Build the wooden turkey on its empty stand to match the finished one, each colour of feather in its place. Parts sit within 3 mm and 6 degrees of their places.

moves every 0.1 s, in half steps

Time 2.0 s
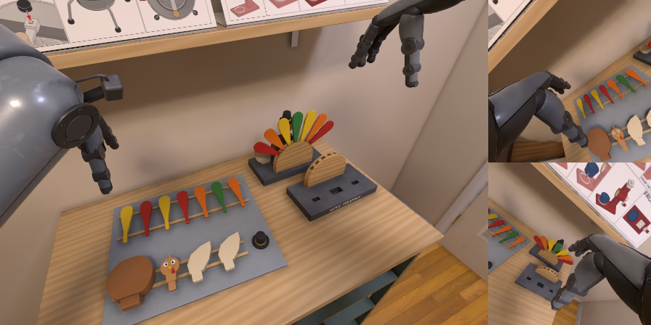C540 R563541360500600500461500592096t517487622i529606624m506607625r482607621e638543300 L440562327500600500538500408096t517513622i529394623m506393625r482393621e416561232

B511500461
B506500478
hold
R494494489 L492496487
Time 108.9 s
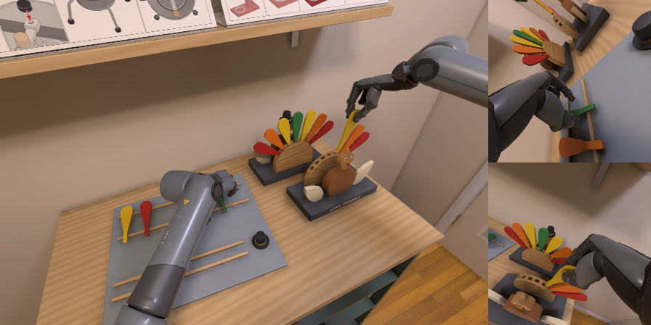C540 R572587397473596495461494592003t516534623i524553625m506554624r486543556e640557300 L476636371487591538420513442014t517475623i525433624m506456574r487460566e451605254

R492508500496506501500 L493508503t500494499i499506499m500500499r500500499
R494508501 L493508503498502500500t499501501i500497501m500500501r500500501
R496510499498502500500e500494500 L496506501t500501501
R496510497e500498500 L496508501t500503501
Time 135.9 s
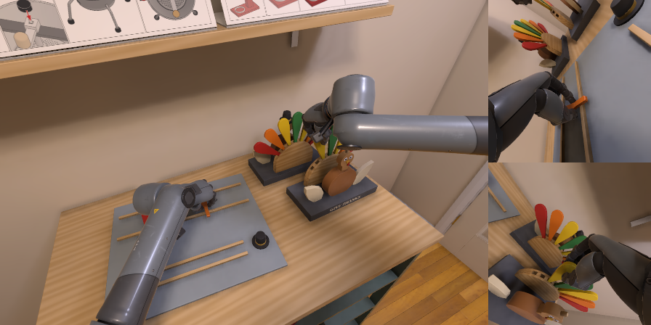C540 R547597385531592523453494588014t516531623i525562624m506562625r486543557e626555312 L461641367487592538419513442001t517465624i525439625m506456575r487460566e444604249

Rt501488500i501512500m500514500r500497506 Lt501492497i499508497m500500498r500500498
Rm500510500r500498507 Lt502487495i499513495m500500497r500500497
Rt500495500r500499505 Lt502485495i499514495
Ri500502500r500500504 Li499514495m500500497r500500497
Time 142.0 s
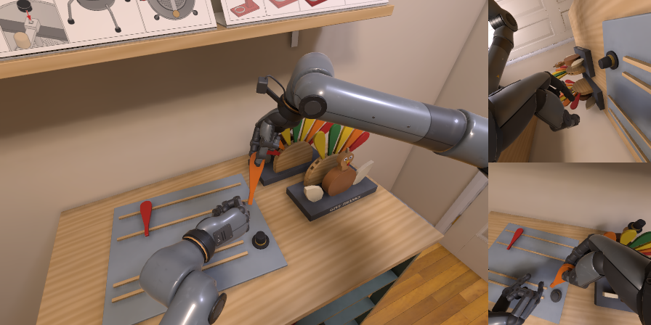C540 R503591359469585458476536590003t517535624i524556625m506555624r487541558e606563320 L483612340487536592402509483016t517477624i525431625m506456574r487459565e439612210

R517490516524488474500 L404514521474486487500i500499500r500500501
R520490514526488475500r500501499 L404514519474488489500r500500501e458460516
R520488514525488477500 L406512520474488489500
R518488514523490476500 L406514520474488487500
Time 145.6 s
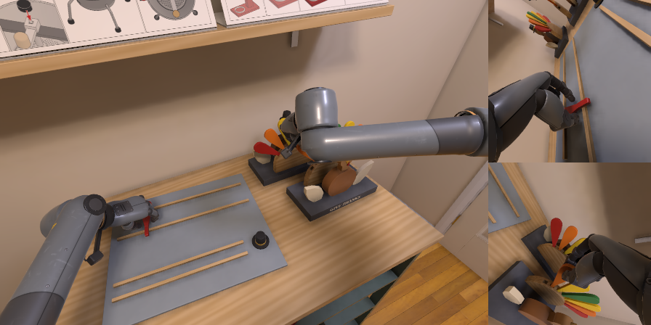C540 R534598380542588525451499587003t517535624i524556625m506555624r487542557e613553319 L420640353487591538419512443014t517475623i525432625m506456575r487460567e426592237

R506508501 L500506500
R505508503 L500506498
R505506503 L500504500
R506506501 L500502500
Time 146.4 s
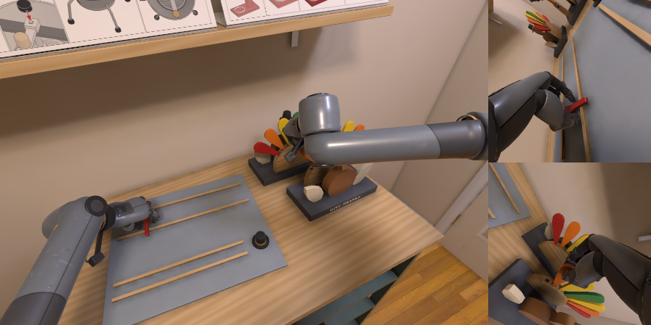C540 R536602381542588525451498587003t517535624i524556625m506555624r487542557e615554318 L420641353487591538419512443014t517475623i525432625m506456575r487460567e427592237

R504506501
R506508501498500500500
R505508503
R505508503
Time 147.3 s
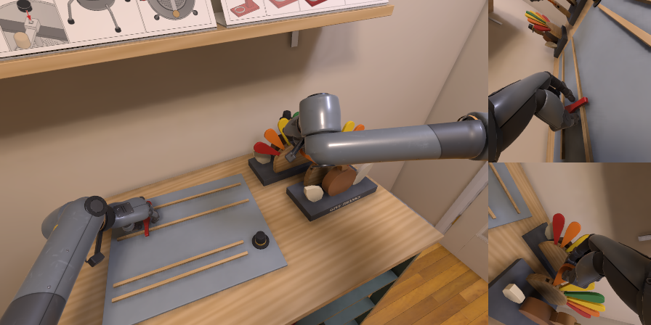C540 R536602380541588525451499587003t517535624i524556625m506554624r487542557e615554318 L420641353487591538419512443014t517475623i525432625m506456575r487460567e427592237

hold
Rt501509497i500495498m500496498r500501500 Lt500497501i500505500
Rt500503499i500499499m500499499r500501500 Lt500495501i499506500
R502500500t500499500i500501500m500501500r500499500 L502500502t500495500i499507499
Rt500499500i500502500m500501500r500499500 Lt500494500i499507500
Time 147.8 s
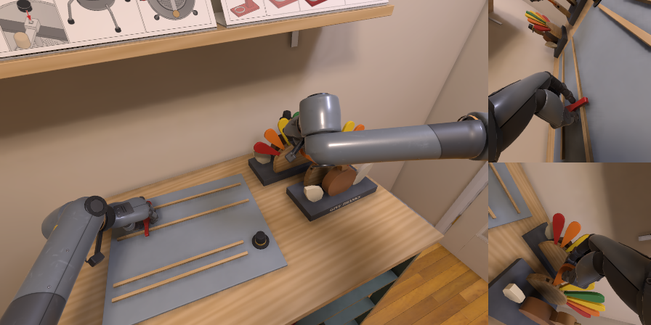C540 R536602380541588525451499587005t517534624i524556624m506555624r486543557e615554318 L420641353487591538419512443007t517471624i525438625m506456575r487460567e427592238

Rt500498500i500502500m500502500 L502500500t500494500i499506500
Rt500498500i500503500m500503500 Lt500495500i500505500
Rt500494500i501506500m500508500r500500502 Lt501496498i500505498m500500499
Rt500490500i501511500m500512500r500499505 Lt501490496i499510495m500500497r500500498
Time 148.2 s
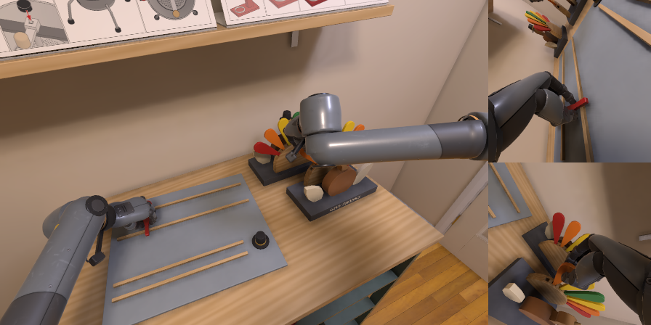C540 R536602380541588524451499587012t517532624i525560624m506559624r487542557e615554318 L420641353487591538419512443002t516468624i524442626m506456575r487460567e427592238

Rt500488500i501513500m500514500r500499507 Lt502484494i499516493r500500497
Ri501510500r500499506 Lt503483494i499516493m500500497
Rr500499505 Lm500500497r500500497
Lm500500497r500500497
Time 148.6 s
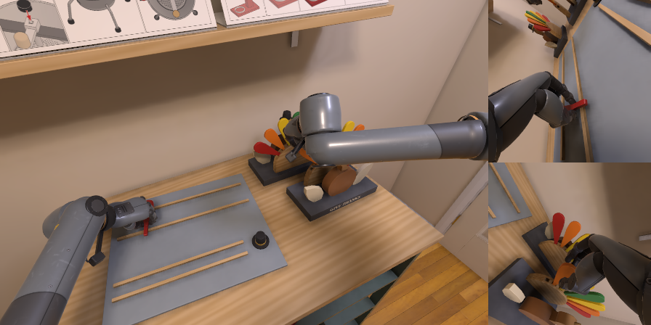C540 R536602380541588524451499587036t517520624i526573624m506573624r487540565e615554318 L420641353487591538419512443000t515466623i524443624m506456571r487460564e427593238

Rr500500502 Lt504485495m500500497
Lm500500497r500500497
hold
R498500500 Lm500500497r500500497
hold
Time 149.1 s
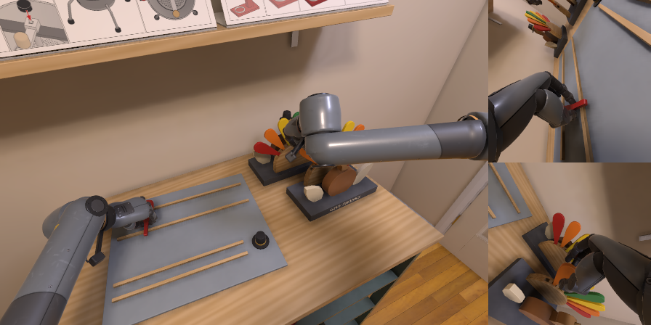C540 R536602380541588525451499587037t517520624i526573624m506573624r487540566e615554318 L420641353487591538419512443000t515466623i524443624m506456567r487460559e427593238

L498500498t505485495m500500497r500499498
hold
hold
R498496500 L500496500m500499499r500499499
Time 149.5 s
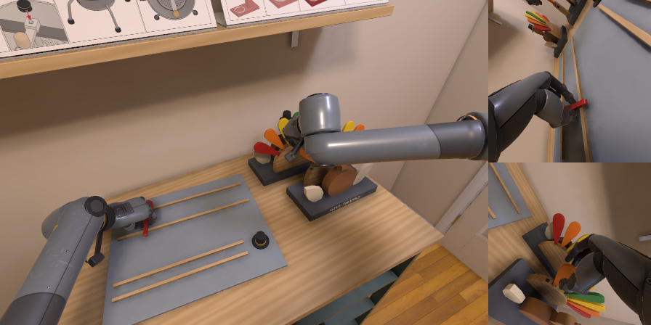C540 R536602380541588525451499587037t517520624i526573624m506573624r487540566e615554318 L420641353487591538419512443000t516466623i524443624m506456564r487459558e427593237

R489482496 L500478500504502501500
R478466489498502502500 L504456499511504504500
R469460483490508510500 L517436495519506508500
R463464482482514519500 L536426493527506510500
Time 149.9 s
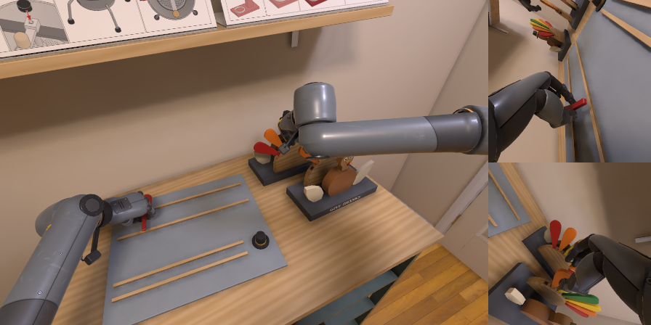C540 R532596379539590520453500589037t517519624i526573624m506573624r487540566e612553319 L422632353485588546417514446001t516466623i524443624m506455564r487458557e425592233

R465474483479516522500 L564442488531508510500
R470482486479514524500 L586462487530510512500
R474486487477514524500 L599472487530510512500
R476488489477516522500 L600476488533510511500
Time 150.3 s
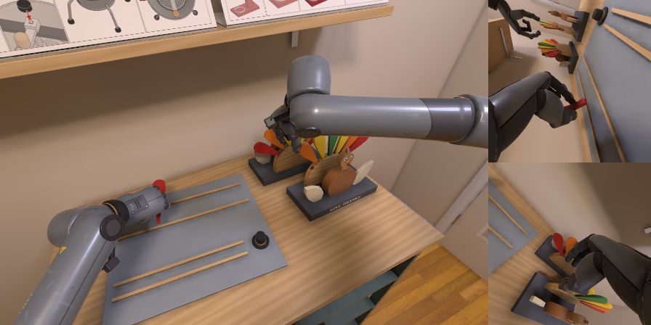C540 R524592374524597501463508593037t517519624i526573624m506573624r487540566e608553321 L438622351482574565413518455001t516466623i524443624m506455564r487458557e425596222

R474488489479516522500 L599478487533510511500
R474488487479516524500 L597476487532510513500
R474490487479516524500e493498503 L598476487532510513500
R476490487479516522500e496498501 L596476489531510510500
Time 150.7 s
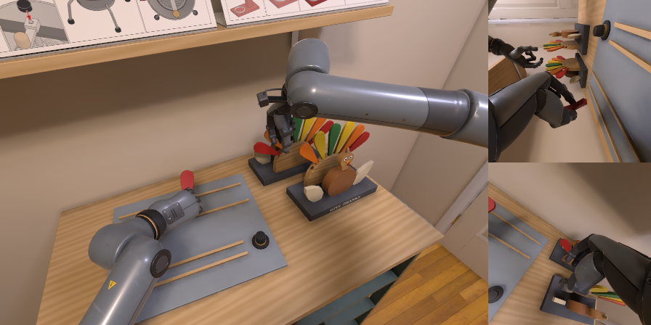C540 R518589371506598483473518594037t517519624i526573624m506573624r487540566e605553321 L460616348481554582408519466001t516466623i524443624m506455564r487458557e431605216

R476488487479516522500e491506502 L598478489531510510500
R474490487479516524500e496510501 L596478489532510513500
R474492487479516524500e496510501 L596478489532510513500
R476492487477516522500 L594480489531510510500
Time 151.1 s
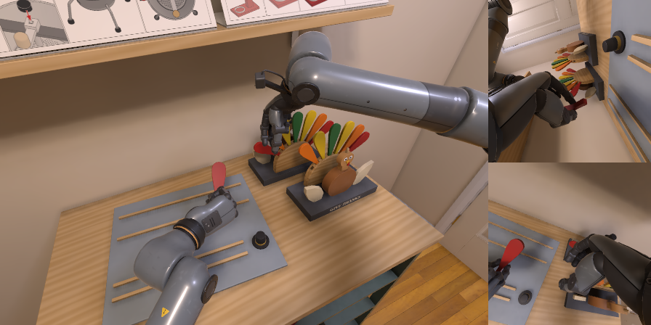C540 R511587367486593467480530593037t517519624i526573624m506573624r487540566e604555322 L481610346484531594404518477001t516466623i524443624m506455564r487458557e443615213

R474490487479516522500 L581480492527508510500
R474492487479514522500 L563486492521506508500
R478494487481512521500 L546488495515504505500
R484494491487510516500 L531492496511504504500
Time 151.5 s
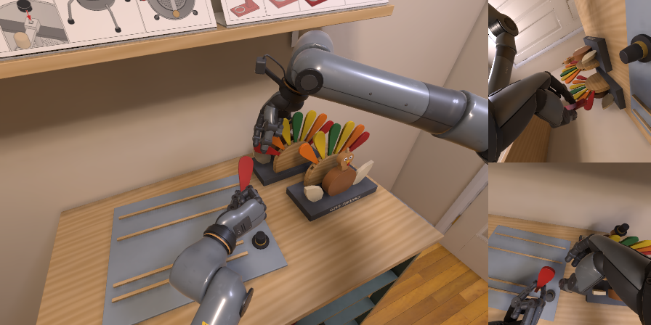C540 R505585364467584456485541590037t517519624i526573624m506573624r487540566e604558322 L496606345487515598402515484001t516466623i524443624m506455564r487458557e451620213

R487496491490508510500 L519496498t506485495i499516493r500499500
R491496494492506509500 L509500498504502501500
R495498497 L504500499
R498500500498502502500
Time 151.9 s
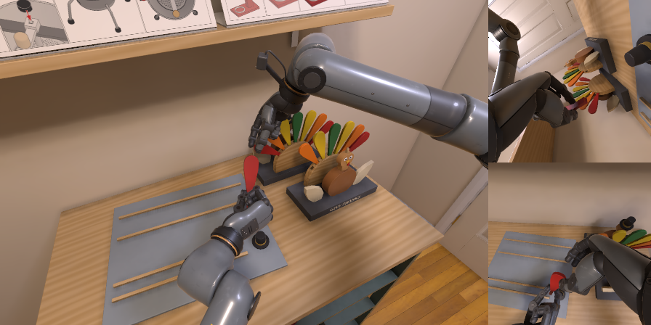C540 R503584363460579453486546588037t517519624i526573624m506573624r487540566e604560321 L498605345488511599402514486001t517467623i524443624m506455564r486457557e452620213

hold
hold
hold
R494514489500496502500t500506500i500496500m500496500
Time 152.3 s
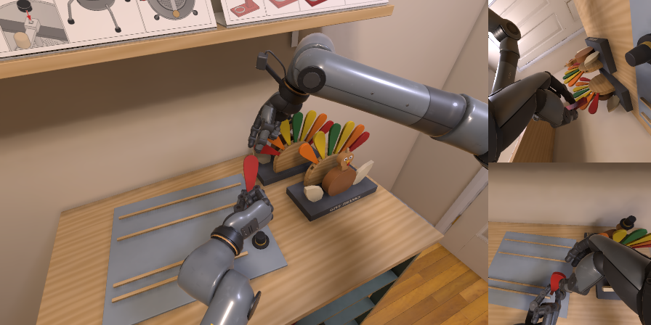C540 R503584363460578452486546588037t517520624i526573624m506573624r487540566e604560321 L498605345488511599402514487001t517467623i524443624m506455564r486457557e452620213

R486530479499494504500
R483536474497496504500t500506500i500496500m500496500
R482532476t500505500i500496500m500496500
R487524483t500505500i500496500m500496500
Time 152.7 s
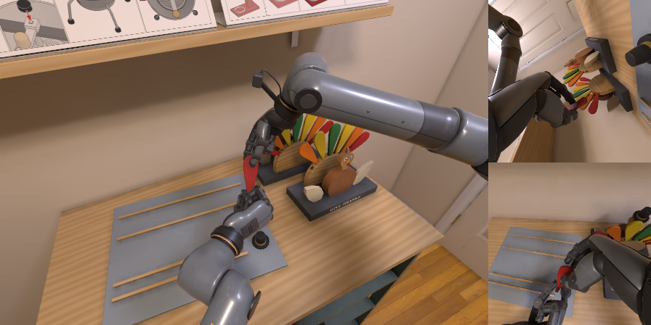C540 R499592358459577450483547587024t517527624i525568624m506568624r487540566e604564321 L498605345488511599402514487001t517467623i524443624m506455564r486457557e452620213

R492512488t500504500i500496500m500496500
Rt500505500i500496500m500496500
Rt500505500i500496500m500496500
Rt500505500i500496500m500496500
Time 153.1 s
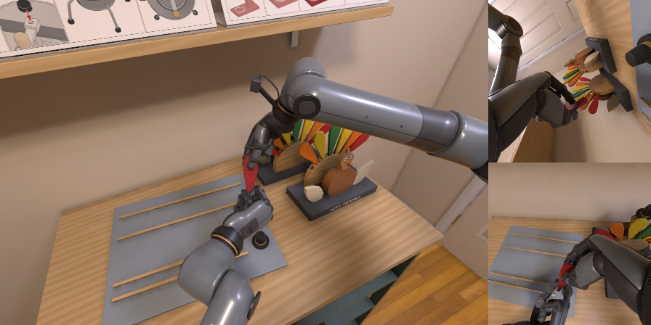C540 R499592357459577450483547587014t517533624i525563624m506563624r487540566e604565321 L498605345488511599402514487001t517467623i524443624m506455564r486457557e452620213

Rt500505500i500496500m500496500
R500500500t500505500i500496500m500496500
Rt500505500i500496500m500495500 Lt503484495
Rt500505500i500495500m500495500
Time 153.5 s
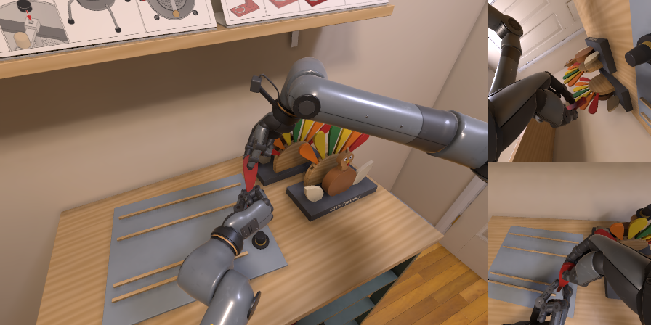C540 R499592357459577450483547587006t517537624i525559625m506558625r487540566e604565321 L498605345488511599402514487001t517467623i524443624m506455564r486457557e452620213

Rt500502499i500499500m500499500 L500500500
Rt501507497i500498499m500498498r500500499
Rt501513495i500496498m500496497r500500497
Rt502515495i500494498m500495497 Lt503488496i499512495
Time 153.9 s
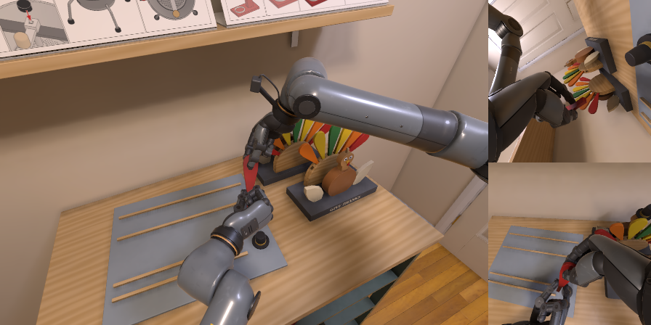C540 R499593357459577450483547587004t517538623i525559624m506558624r487540565e604565321 L498605345488511599402515487001t517467623i524443624m506455564r486457557e452620213

Rt502513496r500500497 Lt501496499i500504499
R500498500m500494498r500500497 L500498500t500501500i500499500
Lt500501500i500499500
Rr500500497 Lt500502500i500498500
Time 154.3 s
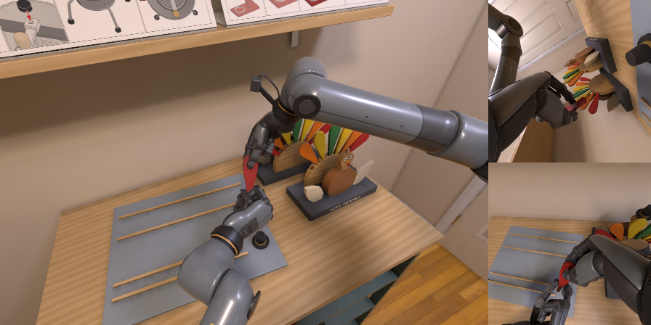C540 R499592357459577450483547587003t517539623i525559625m506558624r487540561e604565321 L498605345488511599402514487004t516469623i525441625m506455564r486457557e452620213

Lt500502500i500498500
Rr500500497 L500502498498500500500t501506500i501493500m500500502r500501501
L502510488494500501500t500511500i501488500m500501505r500501505
L502520478490502500500t500512500i501486500m500502507r500503507
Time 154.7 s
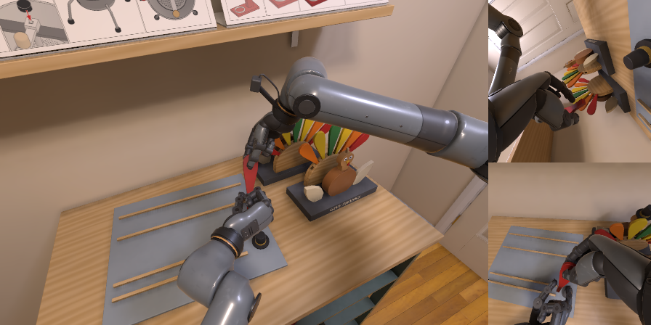C540 R499592357459577450483547587003t517539624i525559625m506558624r487540558e604565321 L499606343488514598402514486016t517476623i525432625m506456567r487458560e452620212

R502500500505498497500r500501499 L506526471480506500500m500501507r500502507e482492486
R504502503508496491500 L508528471472510498500m500500506r500501505e472486496
R509504508513492484500 L510526480468510498500m500499504r500500503
R510506510519490479500r500501499 L510522490465510499500
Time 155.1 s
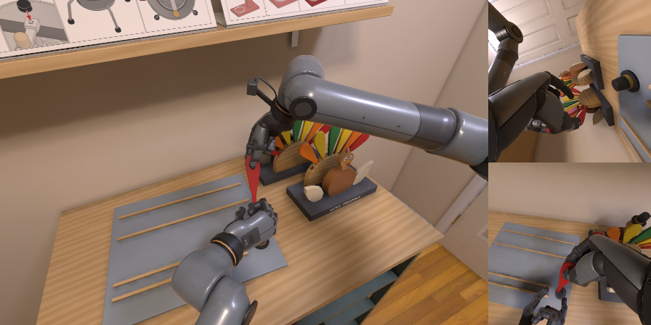C540 R500593358468583455482541589003t517539624i525559625m506558624r487541558e603563321 L501613338495534594401512490025t516483623i526425625m506456574r487460566e447618211

R512506511523488476500 L511518496464510499500r500500501
R512504511524486474500 L513514498465510499500m500500501
R512504511523486476500 L513516498465510499500
R512506511523488476500 L513520498466510497500
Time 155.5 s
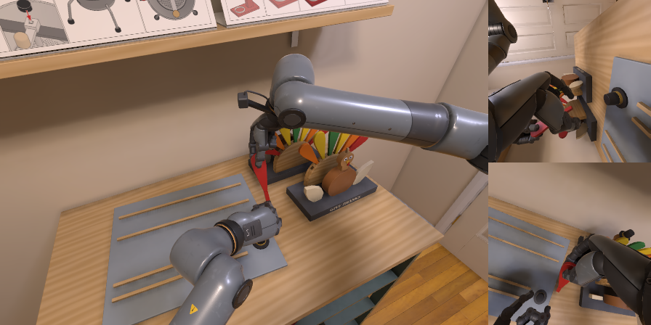C540 R504595361488594469480529594003t517539624i525559625m506558624r487542557e600559322 L504618337502557582401511495026t516483623i526425625m506456575r487460567e441613220

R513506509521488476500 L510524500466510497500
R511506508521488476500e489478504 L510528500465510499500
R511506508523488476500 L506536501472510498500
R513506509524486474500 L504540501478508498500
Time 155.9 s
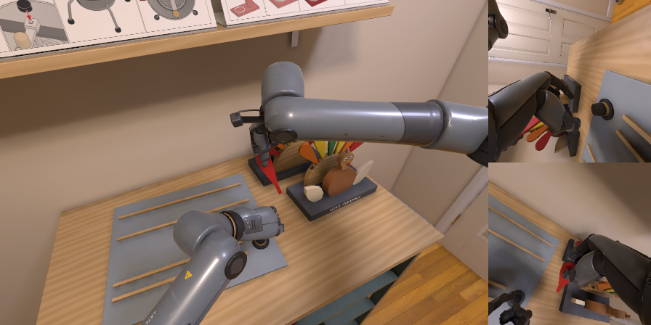C540 R507596364508599485475517595003t517539624i525559625m506558624r487542557e598556323 L506626336508574566401512499026t516483623i526425625m506456575r487460567e438608229

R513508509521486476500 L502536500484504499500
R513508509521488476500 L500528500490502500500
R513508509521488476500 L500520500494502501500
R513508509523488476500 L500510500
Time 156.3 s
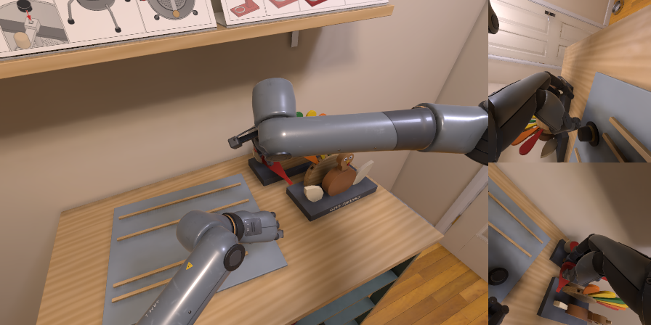C540 R510598366527596503468506594003t517539624i525559625m506558624r487542557e596554323 L506631336509579561401511500026t516483623i526425625m506456575r487460567e438608232

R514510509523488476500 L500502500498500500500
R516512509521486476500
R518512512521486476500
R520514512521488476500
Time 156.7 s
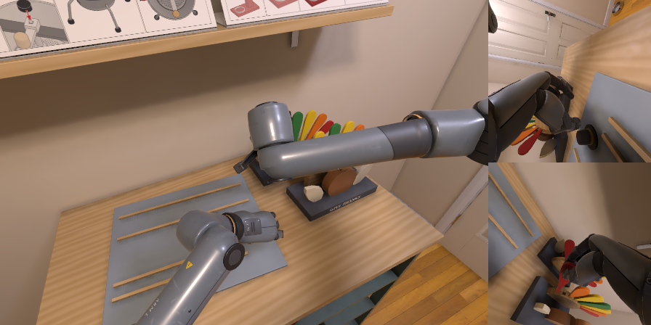C540 R515600369543587522458497591003t517539624i525559625m506558624r487542557e595553324 L506632336509579560401512500026t516483623i526425625m506456575r487460567e438608232

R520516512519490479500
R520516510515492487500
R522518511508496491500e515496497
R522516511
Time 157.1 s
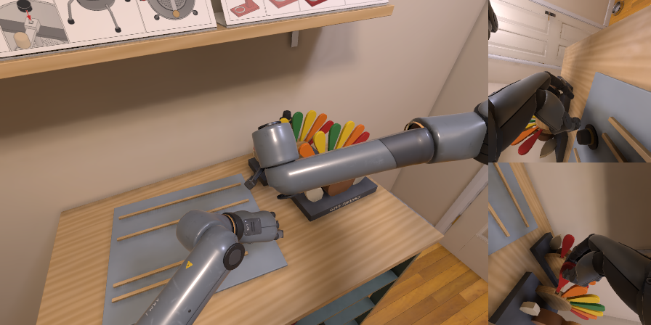C540 R519604372550581532454494588003t517539624i525559625m506558624r487542557e597553323 L506631336509579560401512500026t516483623i526425625m506456575r487460567e438607232

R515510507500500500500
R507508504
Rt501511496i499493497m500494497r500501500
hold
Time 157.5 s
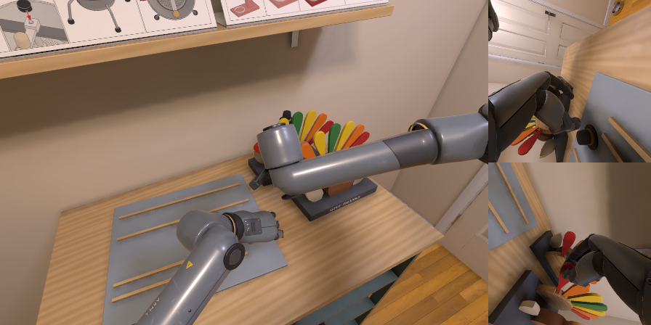C540 R521605373550581532454493588003t517538624i525558624m506558624r486543557e598553323 L506632336509579560401512500026t516483623i526425625m506456575r487460567e438607232

hold
L487498516
L473496533502502500500e500492520
R500500500 L465496542
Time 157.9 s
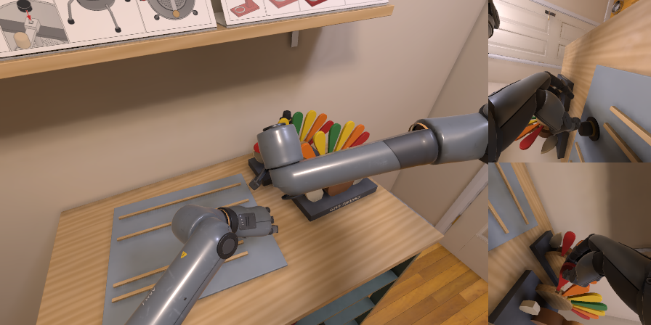C540 R521605373550581532454493588003t517538623i524558624m506558624r486543557e598553323 L502631341510579561401512501026t516483623i526425625m506456575r487460567e438606234

L465496544
L470494537
L479494524
L487498514
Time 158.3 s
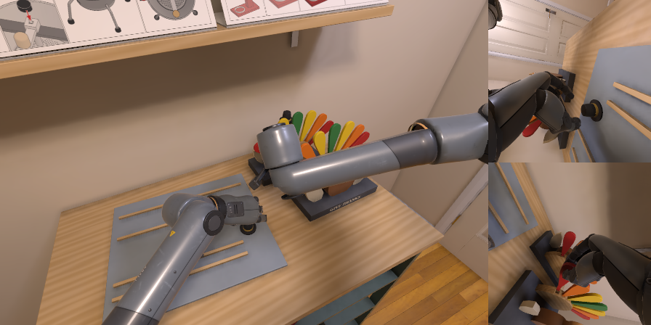C540 R521605373550581532454493588003t517538623i524558624m506558624r486543557e598553323 L496630348510579561401512501026t516483623i526425625m506456575r487460567e437604239

L493498507
L498500502
hold
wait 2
R502500500 L500502500t501498500i500501500
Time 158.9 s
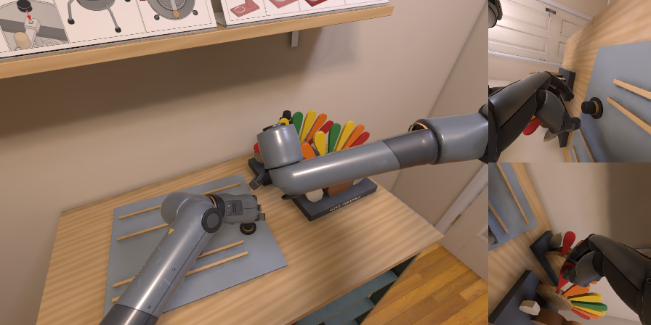C540 R521605373550581532454493588003t517538623i524558624m506558624r486543557e598553323 L496630349510579561401511501026t516483623i526425625m506456575r487460567e437603240

R506502501498498500500 L498506500t501493499i500507499m500500498r500500499
R508504502496498497500 L498510498t501498500i500502500m500500499r500500501
R508506502496498497500 L500512498t500492499i499508499m500500498r500500498
R508506502496498497500 L500510500t499502501i500497501m500500501r500500501
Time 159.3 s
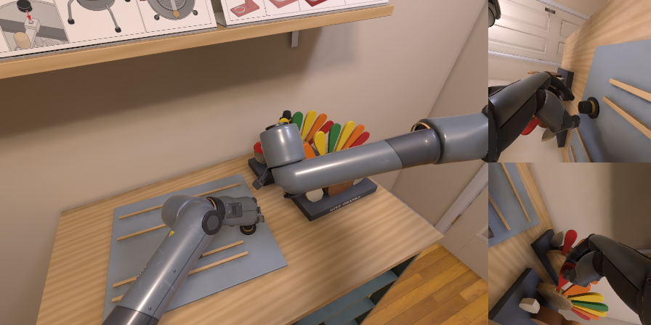C540 R523606373550581531452496588003t517538623i524558624m506558624r486543557e599553323 L495632348510579561401511501017t517477623i526431624m506456573r487460566e437604239

R508506502 L500510500
R508506502 L500510498t500504501r500500501
R507506504 L500510498
R507504504 L500510500
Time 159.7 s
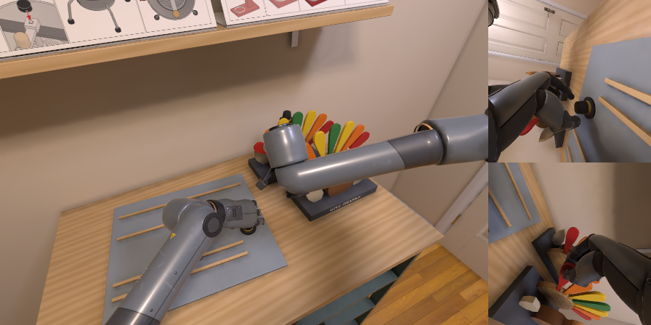C540 R524608374551581531452497588003t517538623i524558624m506558624r486543557e601554323 L495635348510579561401511501023t517480624i526426625m506456575r487460567e438604239

R507504504 L500510500
R508506502 L500510500
R507506504 L500510500
R507504504 L500510500
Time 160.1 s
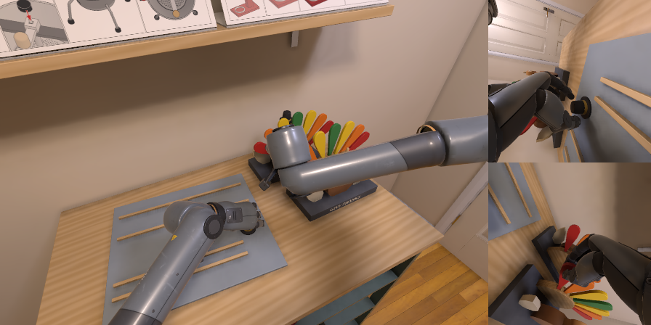C540 R526609375551581531452497588003t517538623i524558624m506558624r486543557e602554322 L495637348510579561401512501023t517481624i526426625m506456575r487460567e438605239

R507504504 L500510500
R506506501 L500510498
R508506502 L500510498
R507506504 L500508500
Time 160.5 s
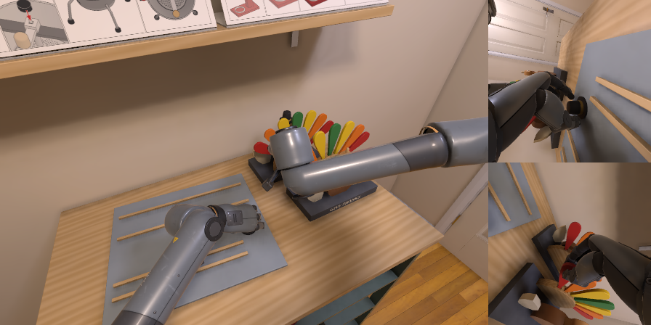C540 R527610375551581531452497588003t517538623i524558624m506558624r486543557e603555322 L495639348510579561401512501023t517481624i526426625m506456575r487460567e439606238

R507506504
R505504503
R506504501
R506504501
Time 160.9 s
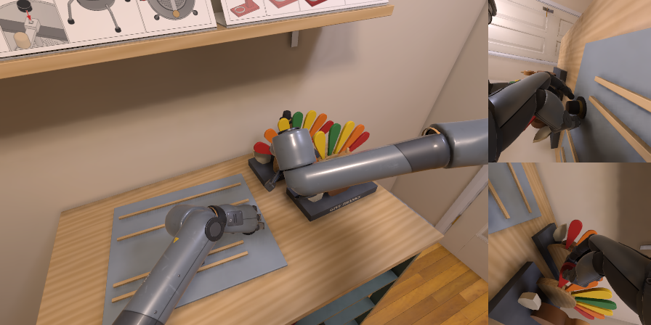C540 R529611376551581531452497588003t517538623i524558624m506558624r486543557e604555322 L495640348510579561401512501023t517481624i526426625m506456575r487460567e439606238

R506504501
R505504503
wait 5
L502500502
hold
hold
hold
Rt500506498i500497499m500497499 L504500501t500493500i499506500
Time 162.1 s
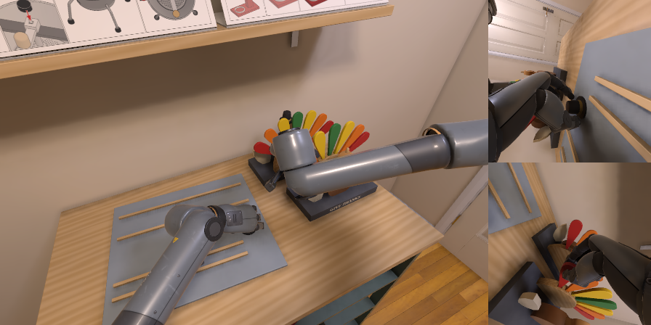C540 R529611376550581531452497587003t517538623i524558624m506557624r486543557e605555322 L495639348510579561401512501023t517481624i526426625m506456575r487460567e439606238

R504502503t500501500i500499500m500499500
Rt500499500i500501500m500501500 Li499506500
Rt500499500i500502500m500502500 L502500500t500495500i499507500
Rt500498500i500503500m500503500 Lt500498500i499507500
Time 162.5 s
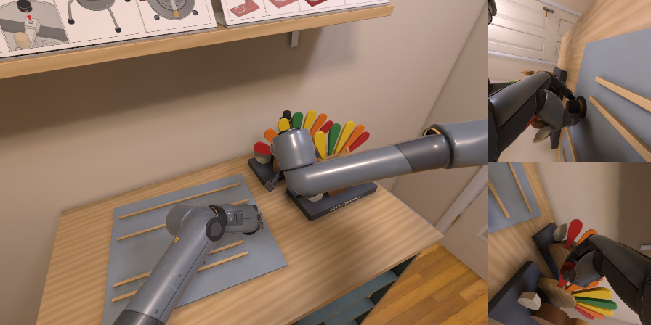C540 R529611376551581531452497588007t517536624i525559624m506559624r486543557e605555322 L496639349510579561401512501014t517474624i525432626m506456575r487460567e439606239

R502500500t500497500i500503500m500503500 Lt501497499i500504499
Rt500490500i501509500m500508500r500499504 Lt501492498i499507497m500500498r500500498
Ri501507500r500499505 Lt501488496i499509496m500500497r500500497
R498500500r500499505 L498500500t501488497
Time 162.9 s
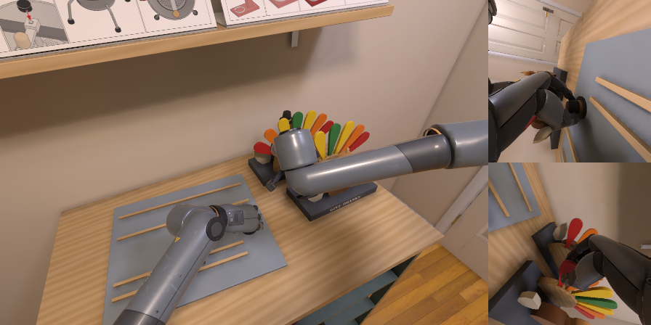C540 R529611376551581531452497588018t517531624i525565624m506564624r487542559e605555322 L496639348510579561401512501012t516474624i525434625m506456574r487460566e439606239

R498500500r500499505 Lt502488497i499510497m500500497r500500497
Rr500499504 Lm500500497r500500497
Rr500499504 Lm500500497
Lm500500497r500500497
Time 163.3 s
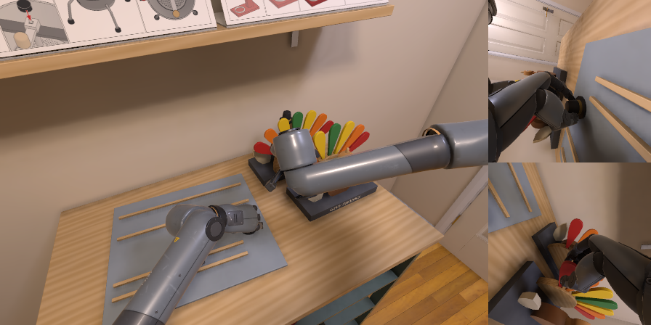C540 R529612376551581531452497588025t516526624i525568624m506568624r487541565e604555322 L496640348510579561401512501011t516473623i525435625m506456569r487460562e439606238

hold
R495490497 L502488500m500500497r500500497
R482476490 L502468500
R476454487500500502500 L502442500m500500497r500499498
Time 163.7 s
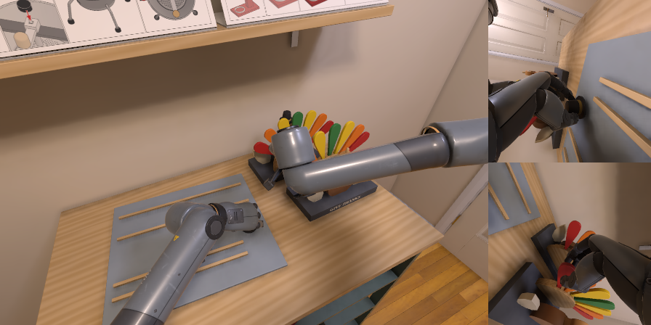C540 R527609376551581531452497588026t516526624i525568624m506568624r487541566e603555322 L496636349510579561401511501011t516473623i525435625m506456566r487460559e438605239

R482428488e493466503 L506418499
R509414496497502505500e517456495 L518406502e492486511
R545420507493502513500e555460483 L535408501498500500500m500499499r500499499e500482531
R572430515490500518500 L551412502
